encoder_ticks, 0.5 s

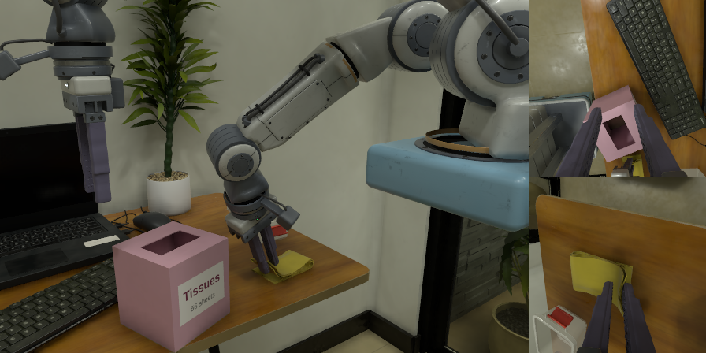R joints -61 81 48 -23 68 67, 610 226 781, 20 -39 -90, -7 91 -41, 12. L joints 45 34 100 0 46 -135, 595 502 972, 0 0 -100, 100 0 0, 41. Torso joints 739. Camera 42 627 1134, 79 -55 -27, -57 -82 0
1355,2968,2598,1784,2818,2807,12,2562,2433,3186,2050,2574,508,41,739

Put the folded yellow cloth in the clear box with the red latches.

1349,2960,2589,1788,2833,2806,23,2562,2433,3186,2050,2574,507,41,739
